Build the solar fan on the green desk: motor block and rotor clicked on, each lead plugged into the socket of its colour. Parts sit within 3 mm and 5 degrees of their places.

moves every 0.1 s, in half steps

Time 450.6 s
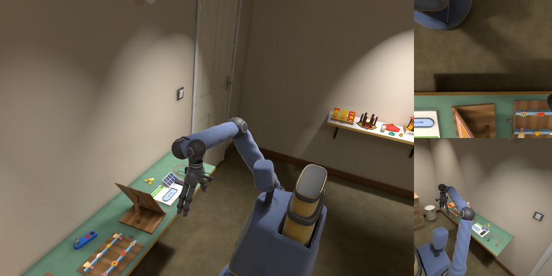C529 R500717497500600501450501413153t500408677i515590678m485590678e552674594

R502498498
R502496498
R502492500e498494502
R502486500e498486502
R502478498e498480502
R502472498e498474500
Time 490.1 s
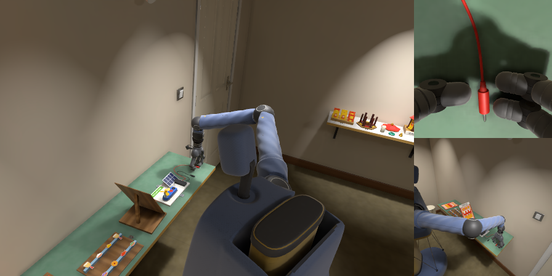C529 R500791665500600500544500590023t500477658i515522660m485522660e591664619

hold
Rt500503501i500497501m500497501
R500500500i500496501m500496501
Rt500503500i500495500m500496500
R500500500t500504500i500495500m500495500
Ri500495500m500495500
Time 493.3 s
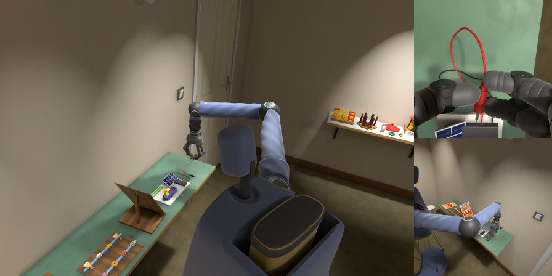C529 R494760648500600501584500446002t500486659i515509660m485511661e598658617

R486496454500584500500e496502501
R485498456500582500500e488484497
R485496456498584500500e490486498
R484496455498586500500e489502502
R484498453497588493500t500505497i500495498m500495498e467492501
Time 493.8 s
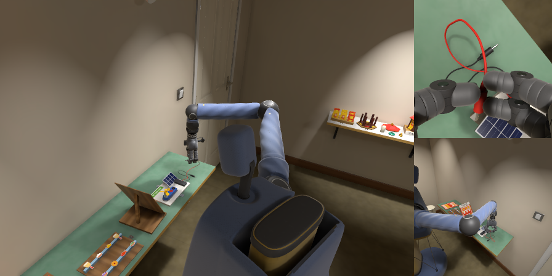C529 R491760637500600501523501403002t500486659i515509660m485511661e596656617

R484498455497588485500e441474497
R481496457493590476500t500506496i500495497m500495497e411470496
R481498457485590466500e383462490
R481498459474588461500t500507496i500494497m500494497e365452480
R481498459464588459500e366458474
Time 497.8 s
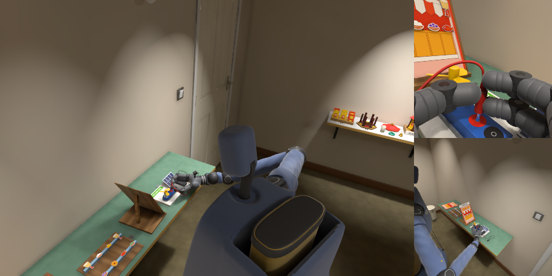C529 R465773589406500466466491594001t500486659i515508661m485511661e645719605

R491506496
R493506496
R499512496t500517489i500486491m500485492
R502510498t500519487i500484489m500483490
R502504498t500517489i500486491m500485492
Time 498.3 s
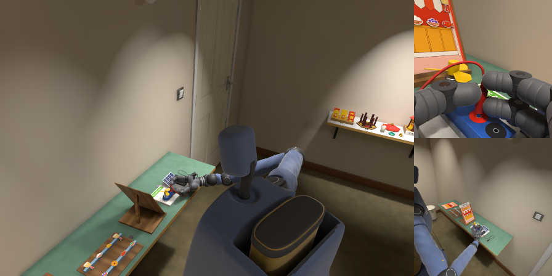C529 R464776589406500466466491594000t500487659i515508661m485511661e644721605

Rt500519487i500484490m500483490
Rt500521485i500482488m500482489
Rm500481488
R500504498
R502510498t500522485e498500502
R503516497e495500503
R503522497
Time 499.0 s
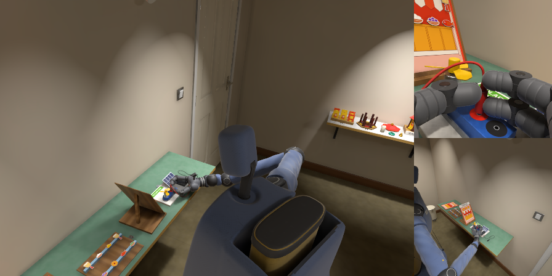C529 R464776588406500466467491594000t500487659i515508661m485511661e643721606

R503526497
R501526496
R501526496
hold
hold
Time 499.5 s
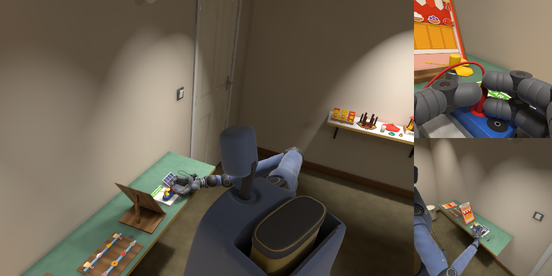C529 R464777588406499466467490594000t500487660i515509661m485511661e642721606

R501520496t500521484m500481488
R501512496t500513490i500490492m500488492
R501506496t500500496i500503497m500501497
R500498498t500491499i500512499m500509499
Rt500490500i500513500m500510500
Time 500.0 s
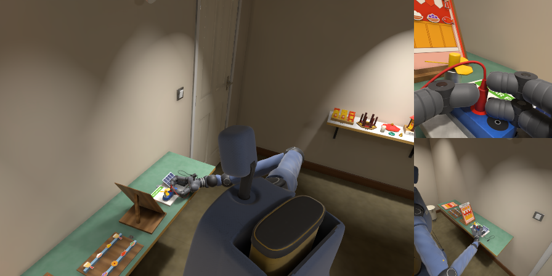C529 R464778589406500466467491594011t500482658i515515659m485516659e643721606

R506492499t500491501m500510500
R524490503t500497501i500504501m500505501
R545484510m500501500
R569472522500500498500i500499500m500499500
R580460526500496498500
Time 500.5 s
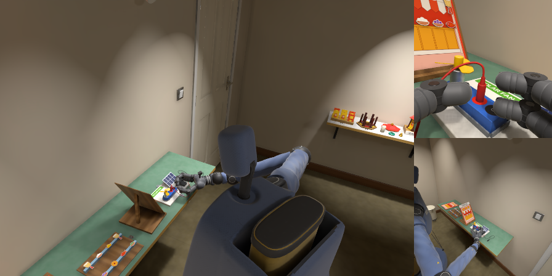C529 R475774592406501467467491594022t500477659i515522660m485522660e651717602

R563454522506476493500
R531456515507456485500
R511458515509446479500
R505468513511448480500
R503474513514454483500
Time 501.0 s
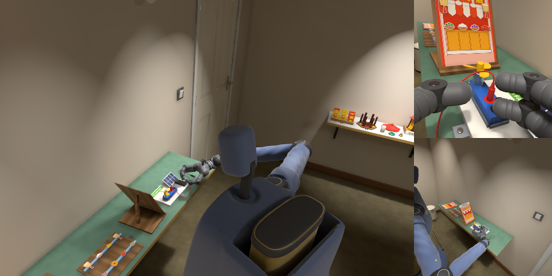C529 R483765596425516436434491575022t500477659i515521660m485521660e651708604

R501480513516458485500
R499482512516458483500
R497482512518458484500e392454549
R495484511522456484500e373448553
R495486511526456485500e360436548
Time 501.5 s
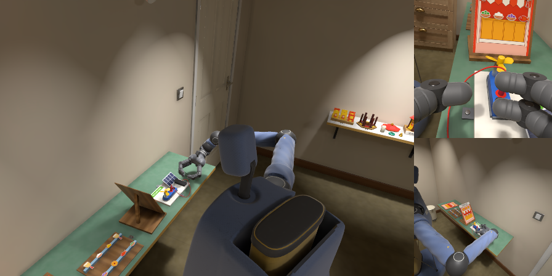C529 R484763600454535418411491545022t500477659i515521660m485521660e629698615

R493486511526454485500e340422546
R493484511527454488500e332410536
R492486508529454490500
R494486507531454491500
R496490507532456493500e349394496
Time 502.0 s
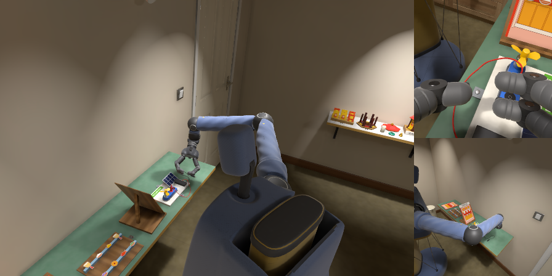C529 R484761604489557419401492508022t500477659i515521660m485521660e593677621

R496488507534454495500e358390484
R496490509541442499500e355374469
R495488513551432503500e366370459
R496490516557424511500e407386456
R500490516557416519500e454402461
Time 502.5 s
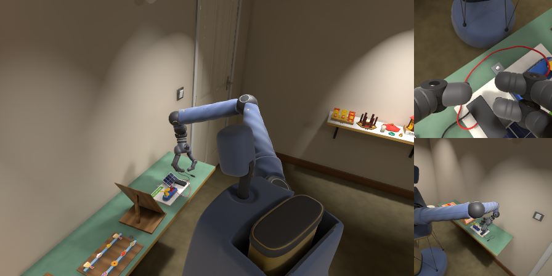C529 R485760609521585451412494452022t500477659i515521660m485521660e566648614

R502490519553414528500e501420469
R504492519547410535500e538436478
R505494522538408539500e571454485
R505494522530408542500e592476494
R505496524516408537500e591490498
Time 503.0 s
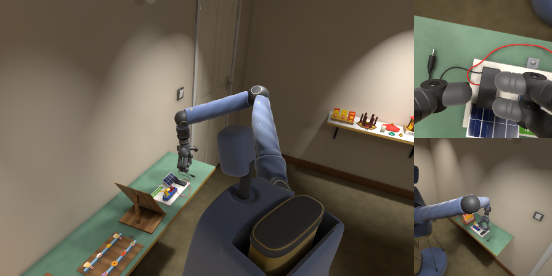C529 R486760616509600497476499403022t500477659i515521660m485521660e577633609

R504498526508404527500e570500499
R502500527503404515500e540498497
R502500527501404506500e515494495
R502500527502406502500e499490496
R504504526502406500500e495490497
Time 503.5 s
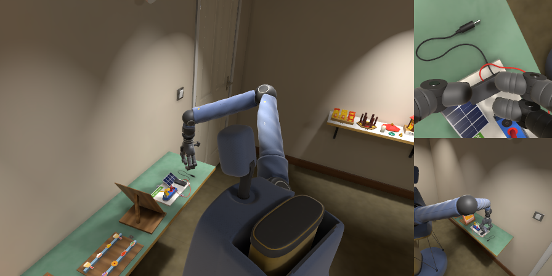C529 R487761624500600500558500419022t500477659i515521660m485521660e586630608

R506506526502406500500e491490496
R504510526500406500500e489492495
R505512524500408500500e487492495
R507516522500406500500e484492496
R505516522502406500500
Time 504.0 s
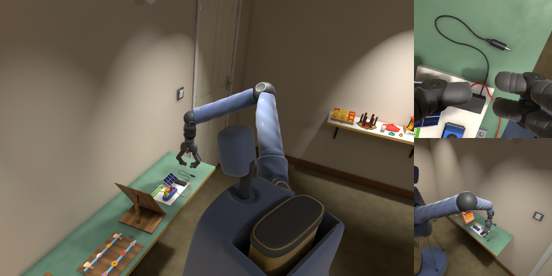C529 R488765631501600500599499490022t500477659i515521660m485521660e583626606

R505520522502406500500e491506504
R508526520502406500500e495522511
R510530519500406500500e500532516
R509534516500404500500e500532516
R507536514502412500500e507546522
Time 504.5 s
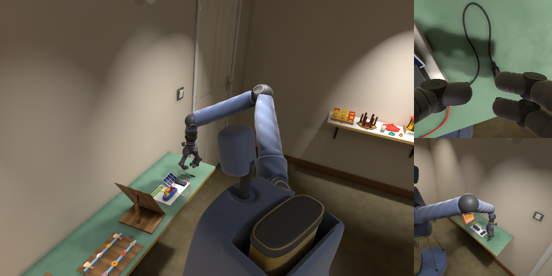C529 R490773637500600500573500568022t500477659i515521660m485521660e582630608

R508536512502424500500e520566531
R510532510500446500500e525574532
R510530510500468500500e520568527
R505520505500486500500e512548517
R502508500
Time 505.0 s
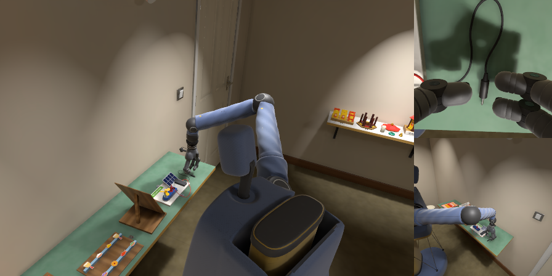C529 R492781639500600500545500589022t500477659i515521660m485521660e587645614

hold
R498496498502500500500
hold
hold
R503506497500502500500e505520507
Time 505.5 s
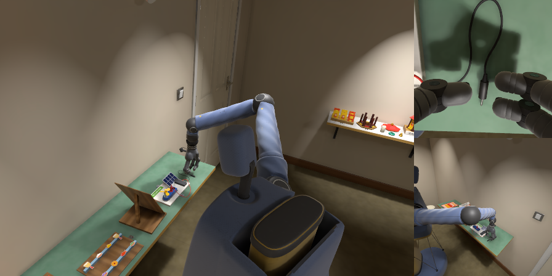C529 R492781640500600501545499589022t500477659i515521660m485521660e587645614

R505520497500506500500e511544515
R509534498500508500500e516564520
R508540500500508500500e516568520
R504536499e513558515
R500526498e506546512
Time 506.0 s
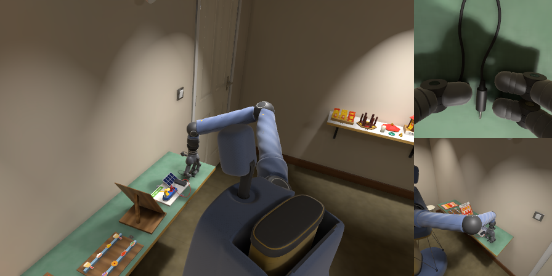C529 R493790640500600500549500587022t500477659i515521660m485521660e590658618

R500512498e503530507
hold
R500502498
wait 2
Rt500504500i500495500m500495500
R502500498
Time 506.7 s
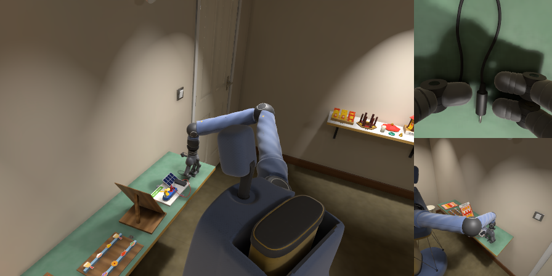C529 R493791640500600500550500587020t500478658i515520660m485520660e591661619

Rt500504500i500495500
Rt500504500i500495500m500496500
R501498496i500496500m500496500
Rt500503500i500496500m500496500
Rt500504500i500496500m500496500
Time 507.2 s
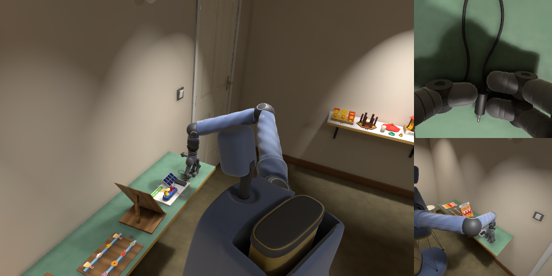C529 R493791640500600500550500587008t500483658i515512660m485514660e591661619

Rt500504500i500496500m500496500
Rt500499500i500496500m500501500
Rt500504497i500496498m500496498
Rt500513493i500490495m500490495
Rt500520488i500485491m500484491
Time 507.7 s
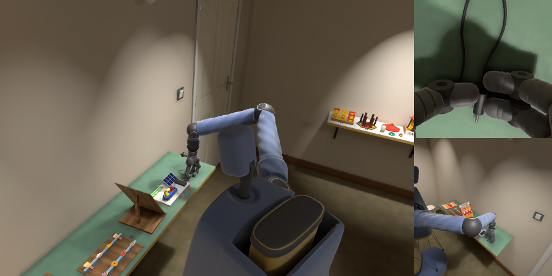C529 R493791640500600500550500587003t500485658i515509659m485511659e591661619

Rt500519488i500485491m500484491
Rt500516490i500486492m500486493
Rt500514492i500488494m500487494
Rt500512493i500490495m500489495
Rt500510495i500491496m500491496
